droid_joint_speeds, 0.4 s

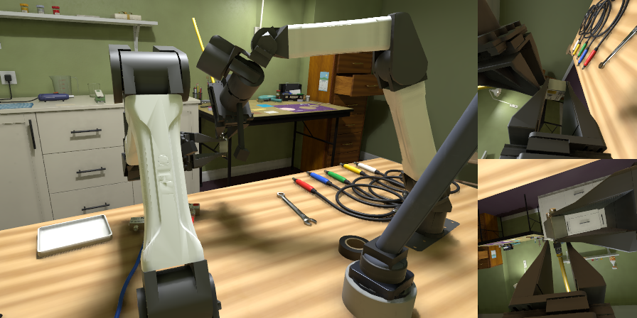R joints 53 23 73 54 138 53, 415 2 182, 79 -18 -58, 23 97 1, 26. L joints 16 31 117 -56 11 98, 396 22 160, -9 -100 -1, -17 2 -98, 27. Camera -194 421 363, 76 -58 -31, -60 -80 2

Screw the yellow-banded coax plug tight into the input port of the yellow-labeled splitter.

[0.00, 0.00, 0.00, 0.04, 0.02, 0.04, 0.48, 0.00, 0.00, 0.00, 0.00, 0.02, 0.00, 0.77]
